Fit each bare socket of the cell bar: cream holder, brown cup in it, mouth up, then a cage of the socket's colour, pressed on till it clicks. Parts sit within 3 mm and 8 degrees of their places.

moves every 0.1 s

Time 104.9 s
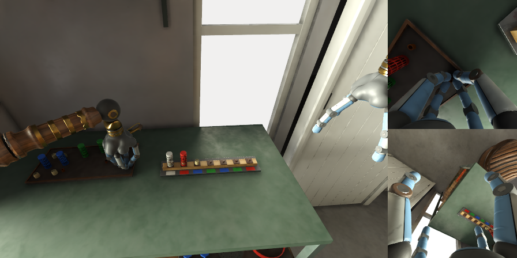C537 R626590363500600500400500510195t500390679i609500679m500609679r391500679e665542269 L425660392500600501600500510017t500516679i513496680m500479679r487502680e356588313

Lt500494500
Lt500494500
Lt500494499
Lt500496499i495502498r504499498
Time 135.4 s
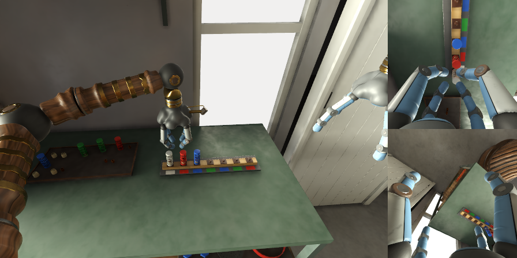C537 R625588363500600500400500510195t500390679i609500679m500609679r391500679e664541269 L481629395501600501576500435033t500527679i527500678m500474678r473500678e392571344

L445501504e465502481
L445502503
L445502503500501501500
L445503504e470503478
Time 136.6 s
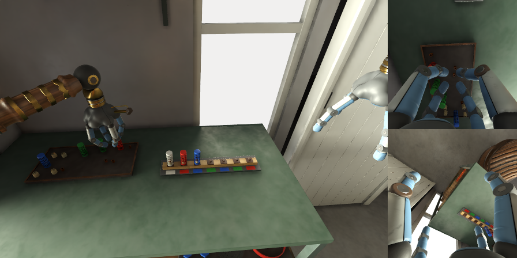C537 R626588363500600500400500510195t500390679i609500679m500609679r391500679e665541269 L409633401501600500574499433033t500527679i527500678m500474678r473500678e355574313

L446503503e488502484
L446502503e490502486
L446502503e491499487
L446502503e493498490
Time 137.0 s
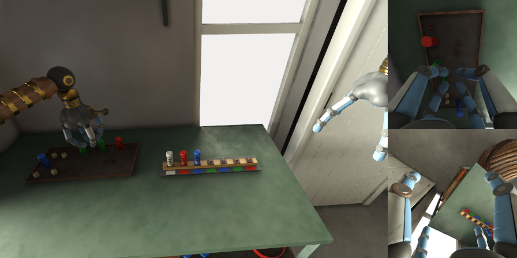C537 R626589363500600500400500510195t500390679i609500679m500609679r391500679e665541269 L385634402501600500574499433033t500527679i527500678m500474678r473500678e349574305

L447502504e495502492
L446501504e496501493
L446503503e497498495
L447502503e499497499
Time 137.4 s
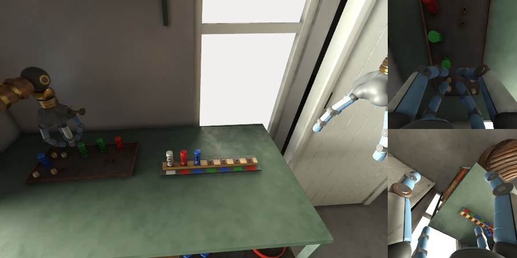C537 R626588363500600500400500510195t500390679i609500679m500609679r391500679e665541269 L364635404501600500574499433034t500527679i527500678m500474678r473500678e347574301

L448502503501501501500e500500500
L452501503e502500504
L458501502e503499505
L467501502e504498507
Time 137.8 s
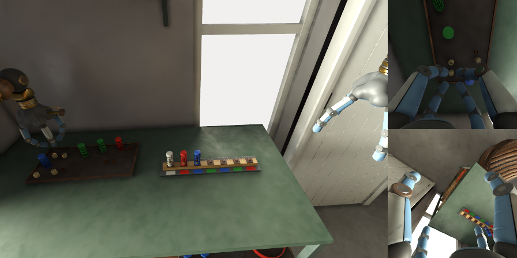C537 R626589363500600500400500510195t500390679i609500679m500609679r391500679e665541269 L341637406501600500573499432034t500527679i527500678m500474678r473500678e347574301

L475501501500500501500
L484499501
L491499500
hold
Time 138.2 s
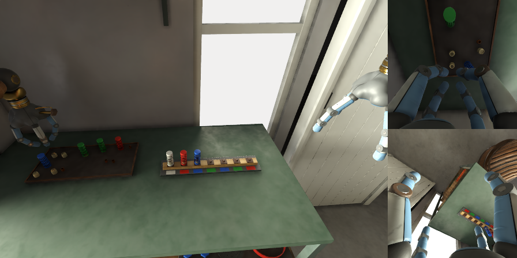C537 R626589363500600500400500510195t500390679i609500679m500609679r391500679e665541269 L334637406501600500573499432034t500527679i527500678m500474678r473500678e348573302

L500499499
hold
hold
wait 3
L502498499
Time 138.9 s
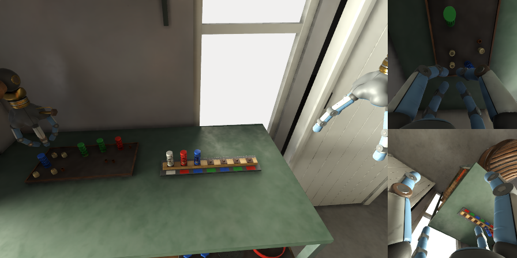C537 R626589363500600500400500510195t500390679i609500679m500609679r391500679e665541269 L334637406500600500573500432034t500527679i527500678m500474678r473500678e348573302

L503498499
hold
hold
hold
L500503499t500499500i499500500m500501500r501500500
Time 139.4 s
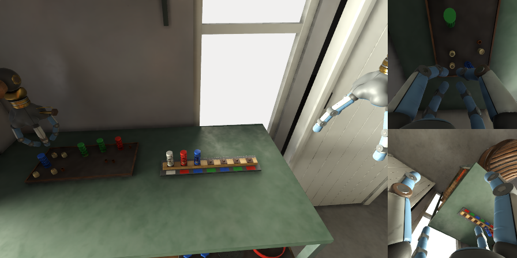C537 R626589363500600500400500510195t500390679i609500679m500609679r391500679e665541269 L335637406500600500573500432034t500527679i527500678m500474678r473500678e348573302

L501507499t500495498i493500497m500507497r507500497
L501515499t500499499i498500499m500502499r502500499
L501522499t500501501i501500501m500499501r499500501
L501528499e503514504
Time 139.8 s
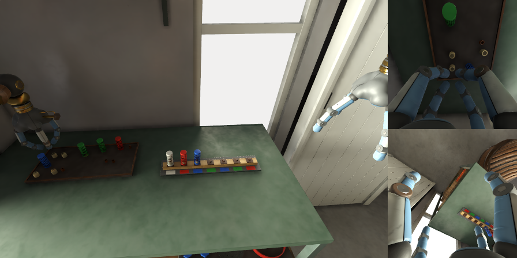C537 R626589363500600500400500510195t500390679i609500679m500609679r391500679e665541269 L335642406500600500573500432027t500524677i523500677m500477677r477500677e348577302

L501530499e503513503
L500526499
L500520499
L501513499
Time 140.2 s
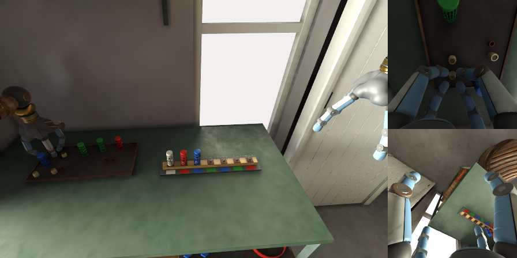C537 R626588363500600500400500510195t500390679i609500679m500609679r391500679e665541269 L335655407500600500573500432032t500526679i526500679m500474679r474500679e349582303

L501508499
hold
hold
hold
Lt500494500i495500500m500505500r505500500
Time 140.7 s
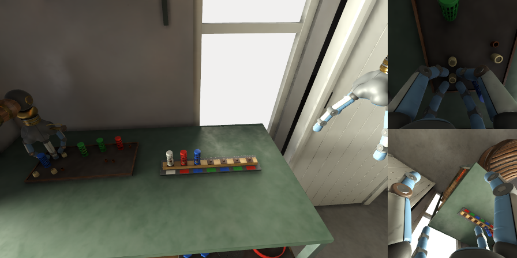C537 R626588363500600500400500510195t500390679i609500679m500609679r391500679e665541269 L335658407500600500573500432032t500526679i526500679m500474679r474500679e349584303

hold
Lt500494500i495500500m500505500r505500500
Lt500494500i494500500m500506500r505500500
Lt500494500i495500500m500505500r505500500
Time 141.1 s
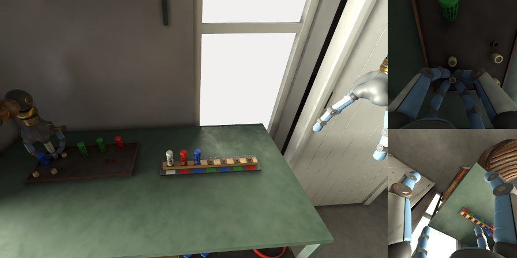C537 R626588363500600500400500510195t500390679i609500679m500609679r391500679e665541269 L335658407500600500573500432021t500520679i521500679m500479679r478500679e349584303

Lt500494500i494500500m500506500r506500500
Lt500499499i494500499m500501499r506500499
Lt500497498i497500498m500504498r503500498
Lt500493496i493500495m500510495r508500495
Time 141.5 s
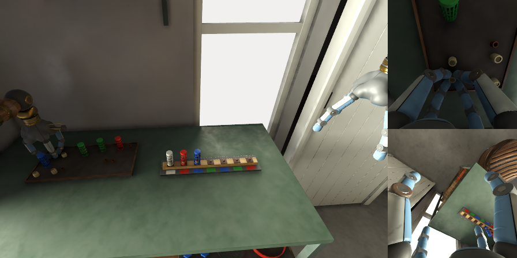C537 R626588363500600500400500510195t500390679i609500679m500609679r391500679e665541269 L335657407500600500573500432016t500517680i517500679m500481680r482500680e349584303

Lt500489494i488500492m500515492r513500492
Lt500488493i485500491m500518490r516500491
Lt500488494
Li486500493
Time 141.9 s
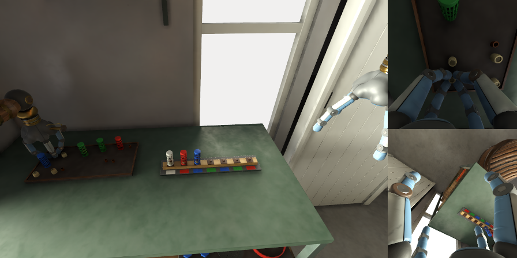C537 R626588363500600500400500510195t500390679i609500679m500609679r391500679e665541269 L335658407500600500573500432013t500515679i516500678m500482679r483500679e349584303

hold
hold
L500495499
L501489499
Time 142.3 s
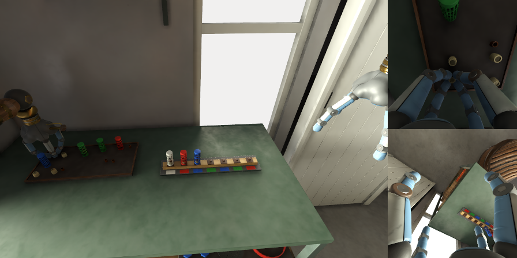C537 R626588363500600500400500510195t500390679i609500679m500609679r391500679e665541269 L335657407500600500573500432013t500515679i516500679m500482679r483500679e349584303

L503480498
L507472498
L517465498e499481500
L528464497
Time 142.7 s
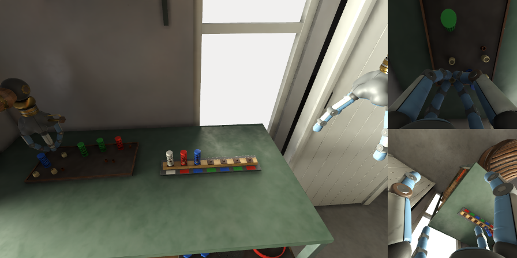C537 R626588363500600500400500510195t500390679i609500679m500609679r391500679e665541269 L340644406500600500573500432013t500515679i516500679m500482679r483500679e348578301

L539469496
L547478496
L552485496500499499500e503496506
L554489496e504496507
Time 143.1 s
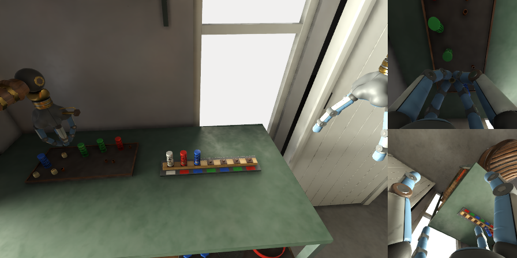C537 R626589363500600500400500510195t500390679i609500679m500609679r391500679e665541269 L361637405500600501574500433013t500515679i516500679m500482679r483500679e347576301

L554492495e505498508
L554495495e507502511
L554494495e509499515
L555495495
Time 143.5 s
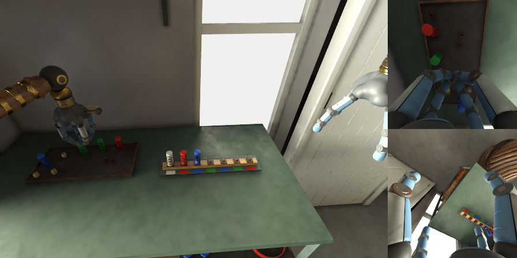C537 R626589363500600500400500510195t500390679i609500679m500609679r391500679e665541269 L381634403500600501574500433013t500515679i516500679m500482679r483500679e348574304

L555494496
L554495496e514499520
L554495495
L554494495499499500500
